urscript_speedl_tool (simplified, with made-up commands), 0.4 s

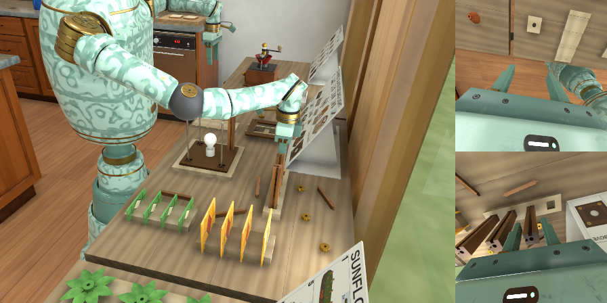R 181 541 893, 0 100 1, 27 0 96, 40. L -53 427 1501, 2 100 1, -34 1 -94, 64. Base. Camera 1468, 1 51 86, 100 -3 0

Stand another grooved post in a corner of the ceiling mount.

right: speedl(in_tool([-0.001, 0.001, 0.002, 0.00, 0.00, 0.00]), a=5)
right: rq_move(255)
left: speedl(in_tool([0.000, 0.000, 0.000, 0.00, 0.00, 0.00]), a=5)
left: rq_move(106)
set_base([0.000, 0.000, 0.000])
